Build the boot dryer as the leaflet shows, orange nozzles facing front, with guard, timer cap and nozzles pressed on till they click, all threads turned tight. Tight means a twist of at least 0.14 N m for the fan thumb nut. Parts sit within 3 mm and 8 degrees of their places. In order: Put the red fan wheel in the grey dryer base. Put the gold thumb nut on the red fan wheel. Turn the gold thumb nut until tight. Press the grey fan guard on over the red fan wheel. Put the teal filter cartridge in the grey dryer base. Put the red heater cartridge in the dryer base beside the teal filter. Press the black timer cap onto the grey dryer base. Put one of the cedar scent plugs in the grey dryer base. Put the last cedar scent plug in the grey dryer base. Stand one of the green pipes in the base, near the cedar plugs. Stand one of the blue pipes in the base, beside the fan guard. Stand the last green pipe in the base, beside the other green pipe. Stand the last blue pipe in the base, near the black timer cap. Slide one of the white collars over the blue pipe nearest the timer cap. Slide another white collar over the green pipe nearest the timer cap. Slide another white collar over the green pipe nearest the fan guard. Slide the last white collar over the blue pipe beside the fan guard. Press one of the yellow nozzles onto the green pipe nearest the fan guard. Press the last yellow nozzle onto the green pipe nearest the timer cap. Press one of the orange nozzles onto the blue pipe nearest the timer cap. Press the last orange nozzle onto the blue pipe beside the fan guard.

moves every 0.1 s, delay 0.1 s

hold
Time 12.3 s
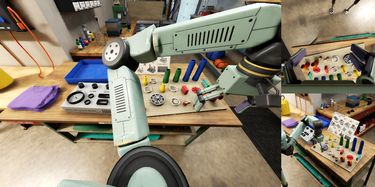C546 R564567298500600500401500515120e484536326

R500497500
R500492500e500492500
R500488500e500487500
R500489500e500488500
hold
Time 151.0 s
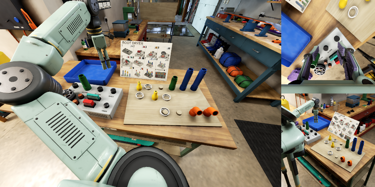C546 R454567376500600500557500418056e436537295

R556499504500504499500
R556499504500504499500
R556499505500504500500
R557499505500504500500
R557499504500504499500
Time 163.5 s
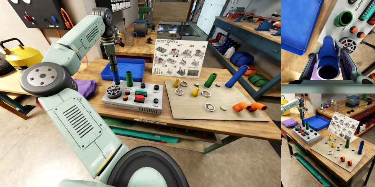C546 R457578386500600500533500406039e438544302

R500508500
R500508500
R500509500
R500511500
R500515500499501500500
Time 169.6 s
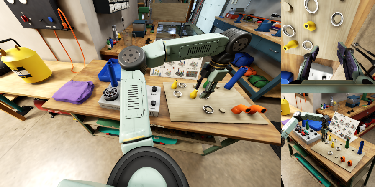C546 R582589343500600500516500401056e495544333

B550462501
B553460500
B554460500
B554460501
B551462501
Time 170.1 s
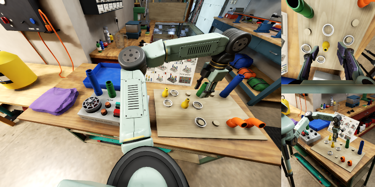C546 R582589343500600500516500401056e495544334

B546465500
B541469500
B533476500
B525482500
B515488500
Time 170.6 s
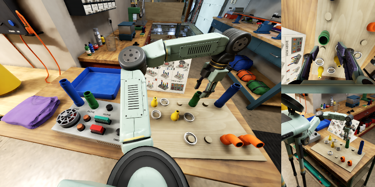C546 R581589343500600500516500401056e494544332

B506495500
hold
hold
hold
hold
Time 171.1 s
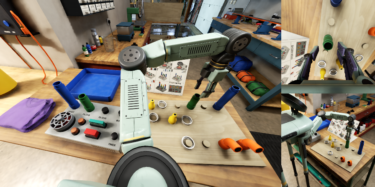C546 R581589343500600500516500401056e493544331

R500503500500502500500
R500507500500504500500
R500516500500506500500
R499525500500506500500
R499531500500504501500
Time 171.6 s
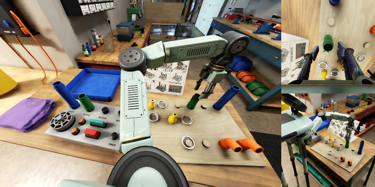C546 R581595343500600500509500400056e492547333

R500532500
R500525500
R500516500
R500507500
R500502500
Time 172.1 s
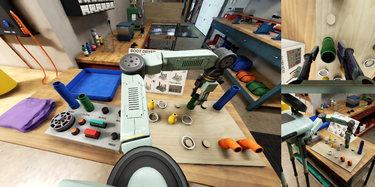C546 R581606343499600500507500400056e492552334

hold
hold
hold
R500500500500500500479
hold
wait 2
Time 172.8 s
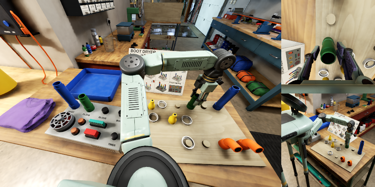C546 R581606343500600500507500400045e492552334

hold
hold
R500500500500500500495
hold
R500499500
R500494500
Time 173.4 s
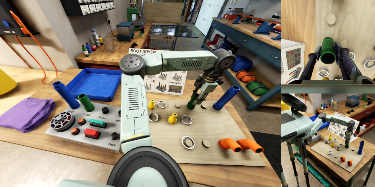C546 R581606343500600500507500400039e492552334

R500486500
R498476500
R493469499
R480469497
R466473496
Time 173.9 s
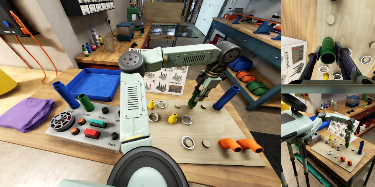C546 R577594342500600500507500400039e489546332

R454482494500500500500
R447489493
R445493493
R445494493
R444494492
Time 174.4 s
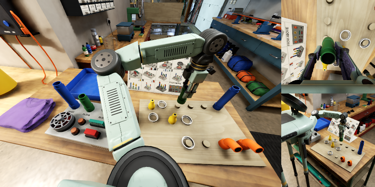C546 R551588339500600501507501400039e464545323

R444494492
R444493493
R444493493e456504465
R444494493e457499458
R443494492e460499455
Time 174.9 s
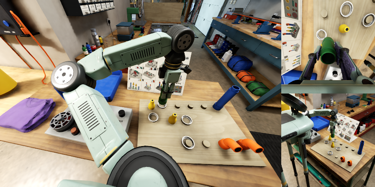C546 R525584335500600500507500400039e439548305

R444493492e464496451
R445493493e469497451
R444493493e473493445
R444494493e477497447
R445493493e482495447
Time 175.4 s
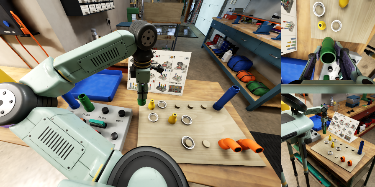C546 R495581331500600500507500400039e424546279

R444493492e485498449
R444493492e491494450
R444494493e493499456
R446494493e497497461
R450497494e499496465
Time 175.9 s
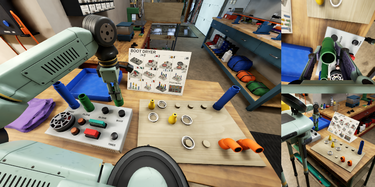C546 R464577327501600500507500400039e418545254

R460507495e498503474
R473517497e496511484
R486521499e496512491
R495518500e499503493
R500510500e501497495
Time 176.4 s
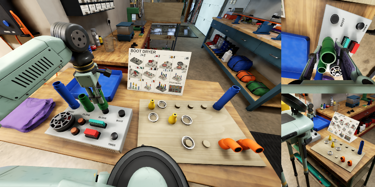C546 R451583325500600500507500400039e417548245

hold
hold
hold
R500502500
R500504500
R500506500
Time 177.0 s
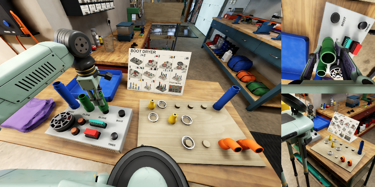C546 R451586325500600500507500400039e417548244

R501508499
R500510499
R500511500
R500514501
R500518501
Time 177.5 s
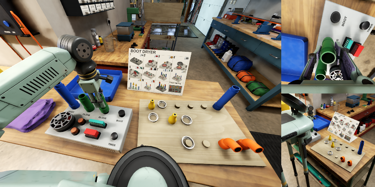C546 R451590325499600500507500400039e417550244

R500519501
R500518500500500500500
R500513500
hold
R500506501
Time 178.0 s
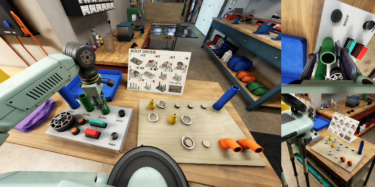C546 R451594325499600500507501400039e416552244

R500503501
R500502501
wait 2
R500501501499500500517
R500500501
hold
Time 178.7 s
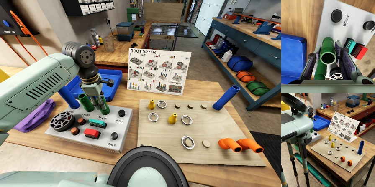C546 R451594325499600500507500400044e416552244

R500498500
R500492499
R501483500
R501470500
R503460500
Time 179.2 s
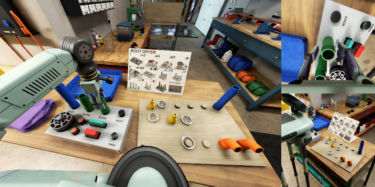C546 R451584325499600500507500400056e417548245

R512455501
R523456502e507482518
R537467504500501500500e505490528
R547480505e504495535
R553491505500502500500e505498540
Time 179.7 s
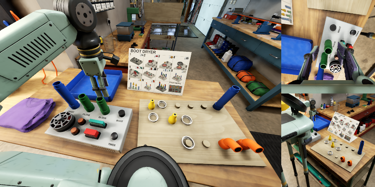C546 R465567326499600500507500400056e421540256

R556496505e507499543
R556500506500501499500e511499545
R556500506500502499500e515495544
R555500505e518494544
R555499505500502499500e522490540
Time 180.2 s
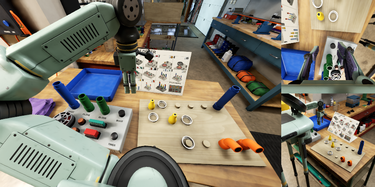C546 R494566329499600500504500400056e427538279

R556499505500502499500e527485537
R555499505e531481532
R555500506500502499500e533488537
R556500506e536495542
R555500506500502499500e539502544
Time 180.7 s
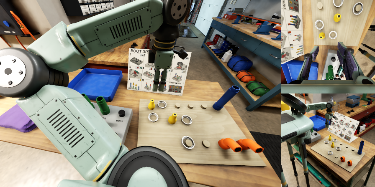C546 R524566332499600499500499400056e444531299

R556499506501502499500e542503542
R556499506501502499500e545500536
R556499506500502499500e548504535
R555500506500502500500e550503530
R555500506500502499500e550499523
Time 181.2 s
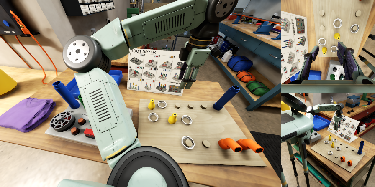C546 R553565335499600499497499400056e469532318

R556499505501502499500e552502521
R556499505501502499500e554509521
R556501506501502500500
R555501507501502500500
R555499506501502499500
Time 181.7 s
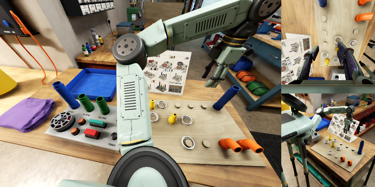C546 R585565338499600499493499400056e498533327

R555499506
R556500507501502499500
R556500506
R553500506
R550502506501501499500
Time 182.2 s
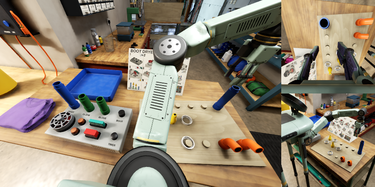C546 R611565340499600500491499400056e528534323

R540511506
R527520505
R514522504
R505518502500500499500
R500509501
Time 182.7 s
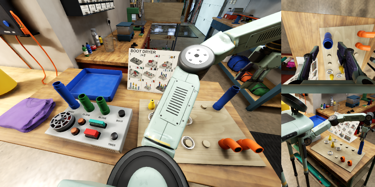C546 R624573341499600500490500401056e541539320

hold
hold
R500500501
hold
R500504500
R500511500
